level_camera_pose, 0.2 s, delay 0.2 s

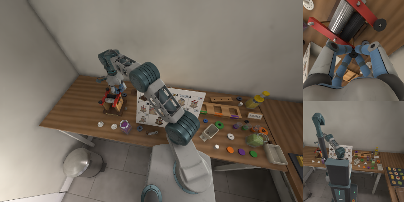R -240 608 523, -1 100 0, 28 0 96, 18, tips 0 -18 156, 18 0 157, 0 19 157, -19 0 156. Base. Head 10 55. Camera 768, 0 82 57, 100 0 0
R440652381499600500528500596018t500500500i500500500m500500500r500500500 B500500500 E500500

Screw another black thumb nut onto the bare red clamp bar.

R440652381499600500593501536004t500513494i480498489m499479488r515498492
